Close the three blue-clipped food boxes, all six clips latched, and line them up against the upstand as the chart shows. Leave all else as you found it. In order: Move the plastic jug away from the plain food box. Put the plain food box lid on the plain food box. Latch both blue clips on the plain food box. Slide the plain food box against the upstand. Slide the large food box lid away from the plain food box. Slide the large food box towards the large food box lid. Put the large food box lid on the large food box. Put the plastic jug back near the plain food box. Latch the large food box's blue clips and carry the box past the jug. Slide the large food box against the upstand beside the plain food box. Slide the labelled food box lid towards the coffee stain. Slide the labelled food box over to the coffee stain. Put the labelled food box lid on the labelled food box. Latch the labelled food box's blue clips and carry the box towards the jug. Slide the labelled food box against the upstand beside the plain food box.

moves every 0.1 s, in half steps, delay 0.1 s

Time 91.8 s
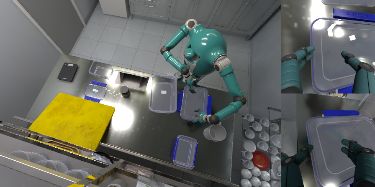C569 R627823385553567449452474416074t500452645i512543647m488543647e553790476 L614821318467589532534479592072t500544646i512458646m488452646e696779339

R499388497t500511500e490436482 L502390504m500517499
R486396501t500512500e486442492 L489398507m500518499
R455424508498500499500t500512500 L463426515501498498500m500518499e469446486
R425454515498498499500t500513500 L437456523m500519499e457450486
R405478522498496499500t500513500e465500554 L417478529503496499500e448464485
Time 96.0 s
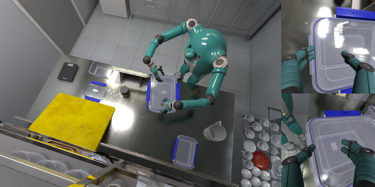C569 R543805408562567458465476410068t500457645i512543647m488543647e538779499 L539803337462589525520481596069t500544646i512458646m488459646e630775339

R520500491493506503500t500513500 L511502513507504497500m500522498
R537498492493508503500 L521500515507506497500
R550498495493510503500 L530500516505508499500
R555500498496512502500t500513499 L535500516505510499500m500523497
R557500499497512501500 L535502516505512499500
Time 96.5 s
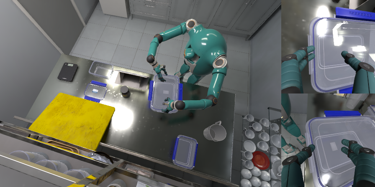C569 R553804409558568454460475412069t500456646i512543647m488543647e537782506 L545802339465589528525480595070t500544646i512458646m488456647e635776337

R559500499496512500500 L535502516505512499500m500524497
R558502498496512500500 L537502516505510499500
R558502498497512501500 L537502516505510499500
R558502498497512501500 L537502516505510499500m500525496
R552502499497510501500 L533502515503510499500
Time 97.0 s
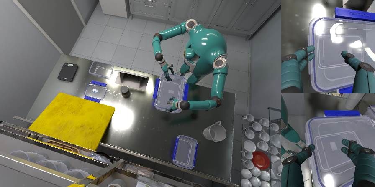C569 R569804410553568449452474416070t500456646i512543647m488543647e537786512 L555802341467589532533479592070t500544646i512458646m488456647e643776335

R546502502496508500500e499502513 L526502511503510499500
R537500509496508500500e498502518 L514500499
R529498518498506499500 L506496487504504498500
R523484528498504499500t500510498 L496480476m500519496
R516466535498504499500 L489464468m500508498
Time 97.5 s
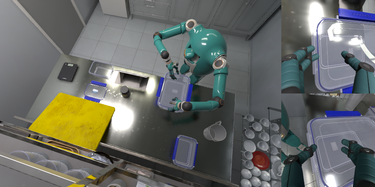C569 R578802414551567445448473419059t500467645i512543647m488543647e537785517 L558800338469589534537478590060t500544646i512458646m488477644e644775334

R503456542499510497500t500493501 L495458462499494502500m500486502
R486448543499520497500t500489501 L507456462496486502500t500497500i500503500m500493503
R468452548500532496500t500490501 L522464460494478506500t500489500i500512500m500495502e540474489
R451460557500544493500t500494500 L532476459493472507500t500488500i500512500
R443472563499550490500 L539490456492466509500t500498499i500502500m500502500
